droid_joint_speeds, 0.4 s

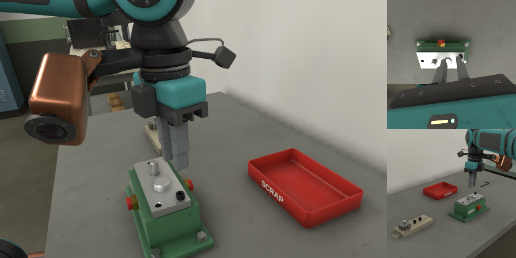R joints 43 -10 107 0 83 134, 424 -334 129, 0 1 -100, 5 -100 -1, 23. Camera 279 -635 323, 47 78 -42, 84 -54 -7

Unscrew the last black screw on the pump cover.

[0.05, 0.02, 0.11, 0.00, -0.15, 0.91, 0.79]
